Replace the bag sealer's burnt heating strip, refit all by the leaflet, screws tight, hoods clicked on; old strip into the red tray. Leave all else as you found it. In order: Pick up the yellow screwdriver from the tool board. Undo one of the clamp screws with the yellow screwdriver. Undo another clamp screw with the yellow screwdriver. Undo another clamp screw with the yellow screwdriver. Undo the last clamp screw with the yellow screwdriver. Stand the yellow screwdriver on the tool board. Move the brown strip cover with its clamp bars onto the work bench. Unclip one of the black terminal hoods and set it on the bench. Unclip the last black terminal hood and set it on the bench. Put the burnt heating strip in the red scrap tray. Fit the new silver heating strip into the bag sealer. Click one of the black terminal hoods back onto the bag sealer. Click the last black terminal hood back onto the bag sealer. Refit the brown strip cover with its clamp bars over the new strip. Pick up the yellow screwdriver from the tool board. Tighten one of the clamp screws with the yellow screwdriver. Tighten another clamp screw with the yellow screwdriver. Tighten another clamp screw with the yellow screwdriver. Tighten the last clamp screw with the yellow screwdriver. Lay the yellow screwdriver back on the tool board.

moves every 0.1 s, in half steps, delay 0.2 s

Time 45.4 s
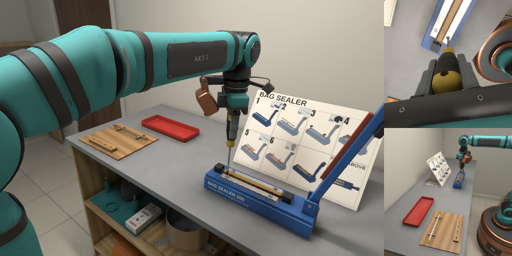C524 R527573402501600500486500401031

R499498498500642500500
R499498498500642500500
R498496499501644498500
R498496499501644498500
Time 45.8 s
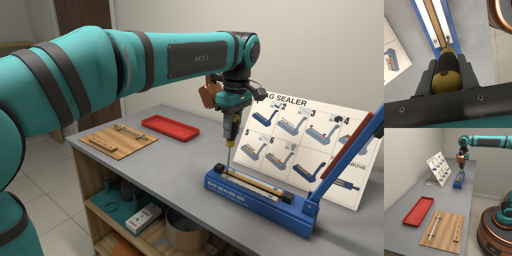C524 R527574402501600500419500441031

R499496497501644498500
R500498498500644500500
R500498498500644500500
R499498498500644500500
